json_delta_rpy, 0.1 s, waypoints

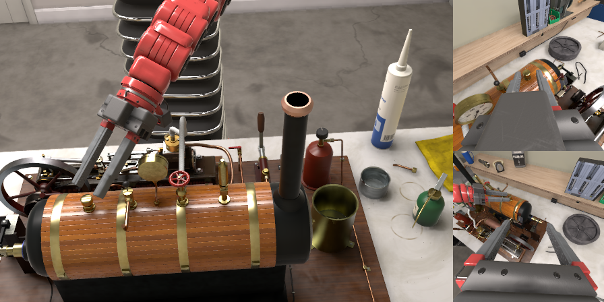R 749 -206 1315, 60 51 -62, 54 -83 -16, 80. L 864 37 1181, 75 -44 -50, -50 -87 0, 33. Camera 1370 286 1782, -69 -5 -72, -5 100 -3

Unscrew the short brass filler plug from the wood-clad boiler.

{"right": {"position": {"x": 0.4, "y": 0.1, "z": -0.3}}, "left": {"position": {"x": 8.2, "y": -1.2, "z": -6.4}, "rotation": {"roll": 0.1, "pitch": -0.1, "yaw": -2.1}}}
